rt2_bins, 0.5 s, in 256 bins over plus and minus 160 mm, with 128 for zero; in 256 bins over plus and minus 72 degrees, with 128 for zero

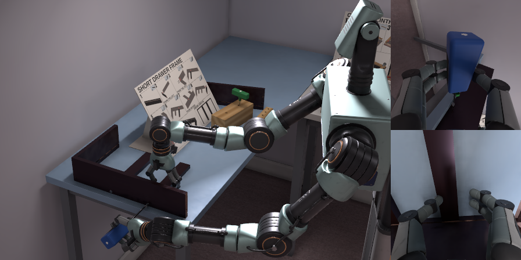R 624 -124 31, -2 -2 -100, -94 34 1, 50, tips 0 -34 145, 12 33 147, -12 34 146. L 720 107 9, 71 -48 -52, 51 -17 84, 35, tips 0 31 147, 12 -21 143, -12 -21 143. Base. Camera 266 1552 1270, 13 -85 -51, -99 -15 0

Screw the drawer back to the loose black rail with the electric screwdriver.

0 128 128 128 128 128 128 144 128 128 128 128 128 128 128 128 128 128 127 128 128 128 128 214 128 127 126 128 126 132 128 125 133 128 128 128
